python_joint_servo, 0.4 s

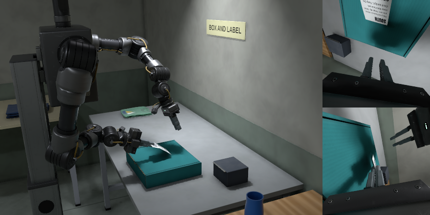R joints -17 -7 -54 97 53 -9 -103, 382 7 137, 93 4 -38, 38 1 93, 0. L joints 82 16 -117 95 -42 -24 -14, 544 63 175, 31 -25 -92, -2 96 -26, 20. Torso joints 933. Base. Camera -38 -1381 781, 31 90 -30, 94 -34 -4
right.servo_j([-0.304, -0.122, -0.939, 1.686, 0.924, -0.156, -1.795])
right.gripper.move(0.000)
left.servo_j([1.435, 0.283, -2.043, 1.662, -0.736, -0.417, -0.245])
left.gripper.move(0.020)
torso.move(0.933)
base.move(0.000, 0.000, 0.000)

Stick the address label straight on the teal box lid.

right.servo_j([-0.290, -0.114, -0.931, 1.679, 0.908, -0.167, -1.783])
left.servo_j([1.439, 0.229, -2.050, 1.655, -0.802, -0.399, -0.174])
left.gripper.move(0.024)
